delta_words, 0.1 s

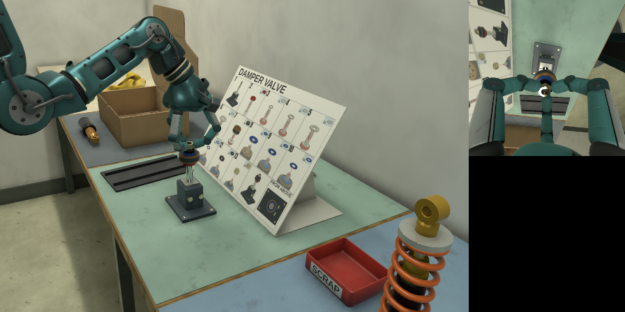R -90 348 782, 0 100 -1, -98 0 -18, 20, tips 0 -20 137, 15 9 135, -16 9 137. Base. Camera 501, 1 42 91, 100 -3 0

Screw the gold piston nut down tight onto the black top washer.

R away 1 ccw 7 close 19t500508495i491495494m510494493 B500500500
